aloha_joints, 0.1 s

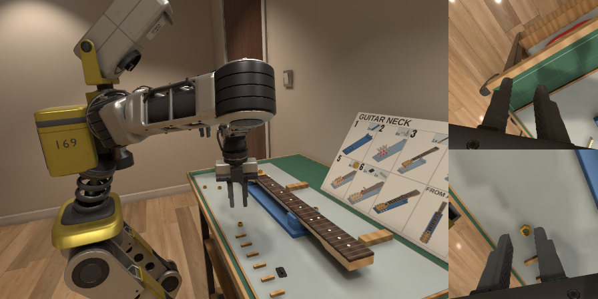R joints 107 56 -123 131 -95 70 8, 323 -208 74, 0 0 -100, 90 -43 0, 25. L joints 98 66 -94 100 -87 93 -110, 437 346 164, 0 0 -100, 60 -80 0, 25. Torso joints 385. Base. Camera 39 -797 402, 38 89 -26, 91 -41 -8
[1.712, 1.160, -1.639, 1.745, -1.511, 1.621, -1.913, 0.23, 1.874, 0.982, -2.140, 2.286, -1.650, 1.224, 0.140, 0.23, 0.385, 0.000, 0.000, 0.000]

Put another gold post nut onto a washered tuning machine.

[1.712, 1.159, -1.639, 1.745, -1.511, 1.621, -1.913, 0.23, 1.864, 0.989, -2.148, 2.288, -1.668, 1.217, 0.105, 0.23, 0.385, 0.000, 0.000, 0.000]
